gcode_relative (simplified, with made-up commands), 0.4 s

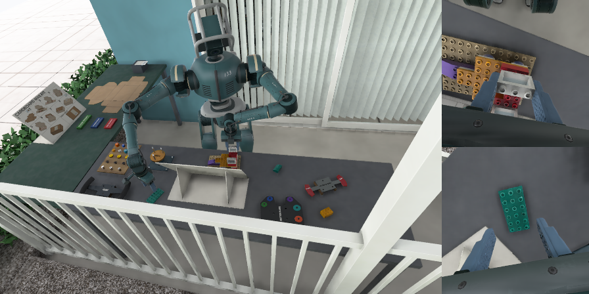R 541 -415 95, 0 0 -100, -61 -79 0, 62. L 330 41 97, -1 -1 -100, 14 99 -1, 47. Base. Camera 1332 70 1129, -70 -7 -71, 3 99 -13

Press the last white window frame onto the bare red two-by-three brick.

T1 G91 G1 X-0.4 Y-0.2 Z-42.2
T2 G91 G1 X0.0 Y0.0 Z0.0 A0.0 B0.0 C0.0 S36.8
